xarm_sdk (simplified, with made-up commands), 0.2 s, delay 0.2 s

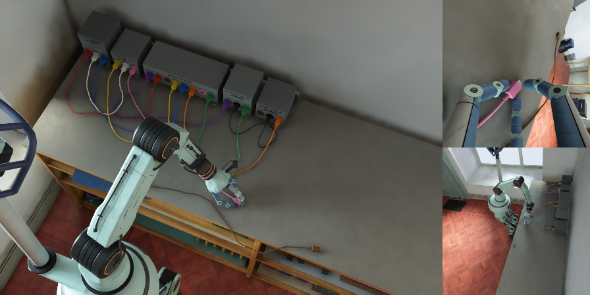R 373 -291 841, -14 -74 -66, -92 -15 36, 31, tips 0 -22 146, 21 12 147, -20 13 146. Base. Camera -199 -447 2512, 40 15 -90, 36 -93 0
arm.set_servo_cartesian([373.0, -291.3, 840.9, 151.7, -41.1, -61.3])
arm.set_gripper_position(183)
arm.move_thumb(0.0, -22.2, 146.0)
arm.move_index(20.6, 12.0, 146.5)
arm.move_middle(-20.1, 12.6, 146.3)
base.move(0.0, 0.0, 0.0)

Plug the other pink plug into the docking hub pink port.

arm.set_servo_cartesian([372.3, -291.3, 839.1, 151.5, -40.9, -61.2])
arm.set_gripper_position(0)
arm.move_thumb(0.0, -5.5, 140.1)
arm.move_index(-0.1, 0.1, 137.2)
arm.move_middle(-0.4, -0.2, 137.2)
base.move(0.1, 0.0, 0.0)
